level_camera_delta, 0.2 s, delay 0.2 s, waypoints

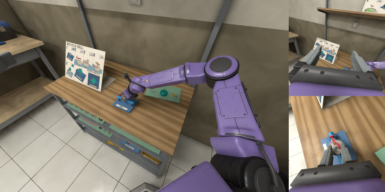R -120 526 514, -45 80 40, 67 0 74, 27. L -381 129 256, 7 7 99, 100 3 -7, 94. Base. Head -25 46. Camera 611, 0 72 70, 100 0 0

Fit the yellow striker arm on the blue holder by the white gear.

R500485500500501499497 L499501500 B500500501 E501499
